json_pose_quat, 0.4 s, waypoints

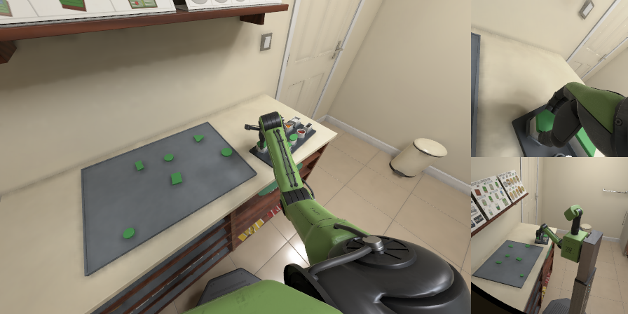R 626 -327 63, 1 1 -100, 85 -52 0, 41, tips 15 17 124, 23 72 125, 6 72 125, -10 42 56. Base. Head -18 48. Camera 125 -25 592, 64 -21 -74, -31 -95 0
{"arm": {"position": [0.626, -0.327, 0.063], "rotation": [0.001, -0.872, -0.489, -0.004], "gripper": 0.041, "thumb": [0.015, 0.017, 0.124], "index": [0.023, 0.072, 0.125], "middle": [0.006, 0.072, 0.125], "ring": [-0.010, 0.042, 0.056]}, "base": [0.000, 0.000, 0.000], "head": [-0.314, 0.839]}

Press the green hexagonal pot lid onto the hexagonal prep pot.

{"arm": {"position": [0.626, -0.327, 0.069], "rotation": [0.000, -0.873, -0.488, -0.004], "gripper": 0.026, "thumb": [0.018, 0.051, 0.115], "index": [0.022, 0.055, 0.121], "middle": [0.006, 0.057, 0.120], "ring": [-0.010, 0.041, 0.056]}, "head": [-0.312, 0.840]}
